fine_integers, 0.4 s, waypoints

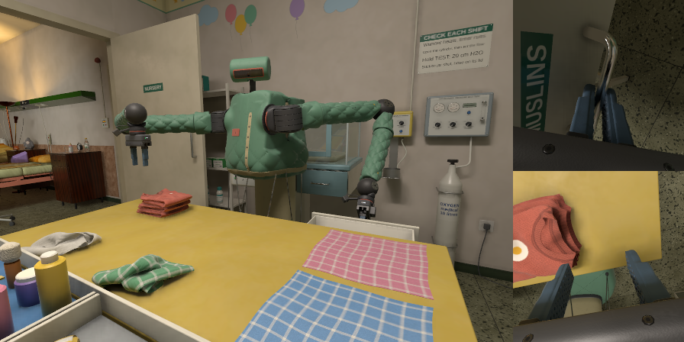R 637 -147 1013, 0 0 -100, 18 -98 0, 59. L 114 623 720, 64 11 -76, -74 -14 -65, 10. Base. Camera 1159 957 1143, -75 -64 -16, -65 76 -2
63741,-14739,101271,31263,2855,51,5891,11449,62287,71984,-19444,16196,-6072,984,0,0,0

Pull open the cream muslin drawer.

63727,-14738,101284,31264,2855,53,5891,9866,62124,72050,-19419,16302,-5916,0,4,0,-2
